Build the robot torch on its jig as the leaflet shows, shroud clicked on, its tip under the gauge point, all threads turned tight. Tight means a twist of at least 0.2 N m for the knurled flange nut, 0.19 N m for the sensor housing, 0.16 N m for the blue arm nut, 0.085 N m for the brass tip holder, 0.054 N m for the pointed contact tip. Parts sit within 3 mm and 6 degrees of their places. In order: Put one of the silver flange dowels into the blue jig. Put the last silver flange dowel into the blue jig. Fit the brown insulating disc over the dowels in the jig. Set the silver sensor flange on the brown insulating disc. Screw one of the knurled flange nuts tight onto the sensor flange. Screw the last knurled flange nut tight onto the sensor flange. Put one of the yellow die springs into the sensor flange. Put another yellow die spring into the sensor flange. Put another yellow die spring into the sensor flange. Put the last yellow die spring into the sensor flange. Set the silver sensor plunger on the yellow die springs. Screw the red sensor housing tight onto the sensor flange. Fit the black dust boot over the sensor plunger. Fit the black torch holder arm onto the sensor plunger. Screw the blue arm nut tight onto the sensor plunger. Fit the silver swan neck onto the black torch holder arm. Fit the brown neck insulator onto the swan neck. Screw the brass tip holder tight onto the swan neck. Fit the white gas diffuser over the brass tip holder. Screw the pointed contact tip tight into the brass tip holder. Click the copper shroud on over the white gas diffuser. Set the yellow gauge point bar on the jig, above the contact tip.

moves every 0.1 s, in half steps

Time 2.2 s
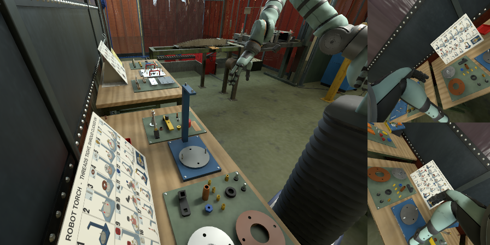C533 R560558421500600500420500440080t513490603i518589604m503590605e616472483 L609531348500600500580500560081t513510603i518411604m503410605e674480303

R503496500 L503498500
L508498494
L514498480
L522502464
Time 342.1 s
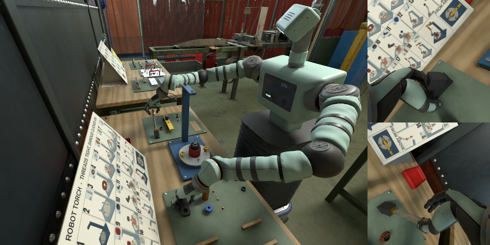C533 R459618459491597524406500465030t513518604i520560605m505561605e530585516 L504652344500600500597500525038t513485604i520434605m505435605e592576330

hold
L502496501
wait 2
Lt500497500i500502500m500502500
Lt500495500i500505500m500504500
Lt500495500
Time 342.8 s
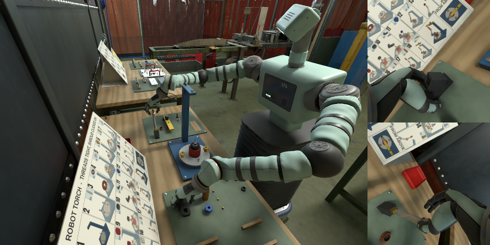C533 R459618459491597524406500465030t513518604i520560605m505561605e530585516 L504652344500600500597500525039t513486604i520435605m505435605e591577330

Lt500496500i500505500m500504500
Lt500496500i500504500m500504500
Lt500496500i500504500m500504500
Lt500496500i500504500m500504500
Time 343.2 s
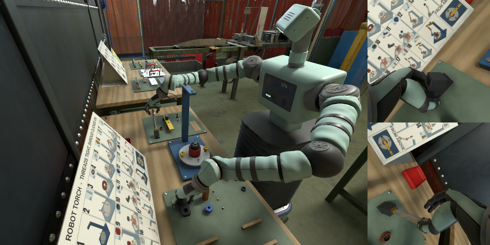C533 R459618459491597524406500465030t513518604i520560605m505561605e530585516 L504652344500600500597500525029t513481605i520440605m505439605e591577330

Lt500501500i500499500m500499500
Lt500490498i499504499m500504499
Lt502479494i499509498m500509497
Lt503471489i499514496m499513495
L503492500t503473490
L503486500t503473490i498515496m499514495
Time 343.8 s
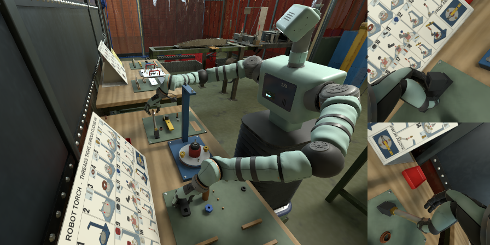C533 R459618459491597524406500465030t513518604i520560605m505561605e530585516 L504651344500600500597500525025t513478604i520441605m505440604e591576330

L504474501
L506462499500496500500
L516462493500486500500
L530470486500476500500
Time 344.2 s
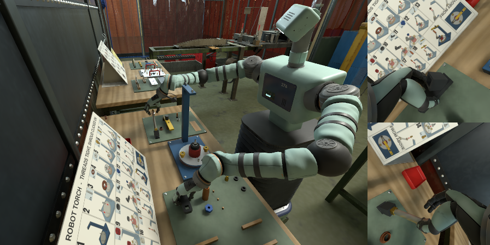C533 R459618459491597524406500465030t513518604i520560605m505561605e530585516 L505645344500600500596500530025t513479604i519441605m505441604e593573328

L538478482500470500500e517482486
L542484480500468500500e516484487
L542486480500466500500
L542490480500464500500
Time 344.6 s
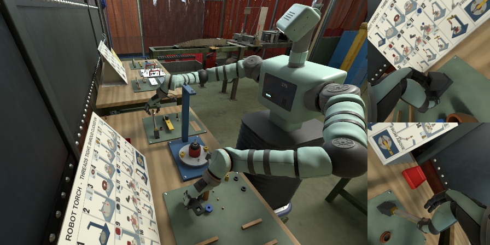C533 R459618459491597524406500465030t513518604i520560605m505561605e531584515 L514642339499600500585500552025t513479604i519442605m505441604e598569324

L541494479501464498500
L542496480501466498500
L542496480498466499500t502472490
L542498480498464499500
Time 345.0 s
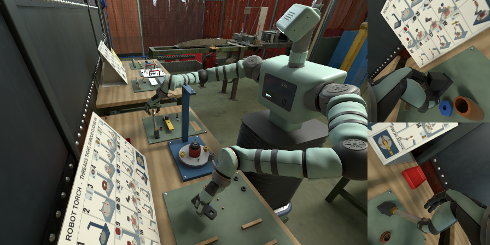C533 R459618459492597524406500465030t513518604i520560605m505561605e531584515 L522642335499600500569500573025t513479604i519442605m505441604e602568322

L542498480500464500500
L541500482501466498500
L541502479501466498500
L541506479500464500500e501496498
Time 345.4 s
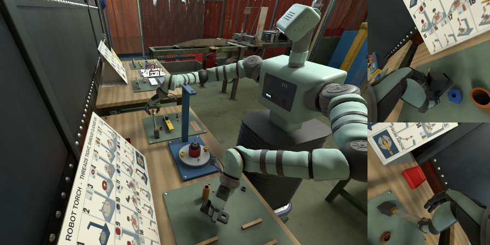C533 R459618459491597524406500465030t513518604i520560605m505561605e531584515 L530642330499600501550500587025t513479604i519441605m505441604e605568320

L541508482498466499500
L537510484498470499500t501473489
L529520487501476498500
L519526492501484498500
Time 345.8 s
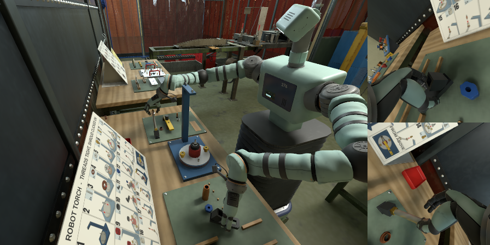C533 R459618459491597524406500465030t513518604i520560605m505561605e530585515 L539646326500600501525499597025t512479604i519442605m505441604e606568319

L511526496
L503522500
L502512501
hold
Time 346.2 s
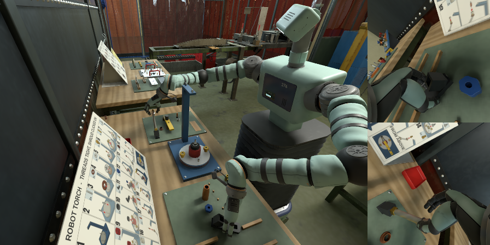C533 R459618459492597524406500465030t513518604i520560605m505561605e530585515 L540652325500600501522499597025t512479604i519442605m505441605e605571320

hold
hold
hold
Lt501486496i500507498m500507498
L502494501t501500500i500501500m500501500
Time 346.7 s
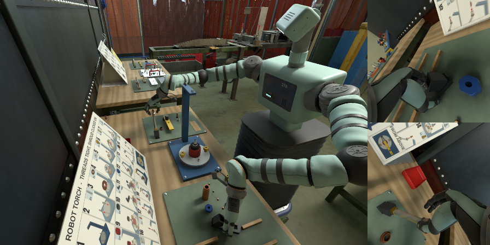C533 R459618459491597524406500465030t513518604i520560605m505561605e530585515 L540652325500600501522499597025t512479604i519442605m505441605e605571320

Lt500501500i500499500m500499500
L502490501t500501500i500498500m500498500
L502480501t500501500i500497500m500498500
L502466501t500502500i500497500m500497500
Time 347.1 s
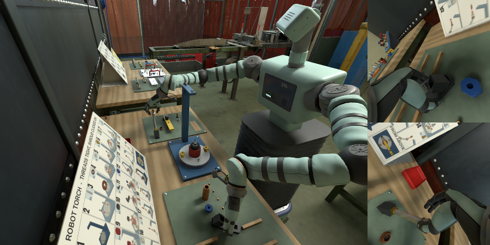C533 R459618459491597524406500465030t513518604i520560605m505561605e530585515 L540650325500600501522499597030t512481604i520439605m505439605e605570320

L502450501t500508500i500493500m500493500
L502440501i500495500m500494500
L502446501500498500500t500505500m500497500
L502460501500502500500
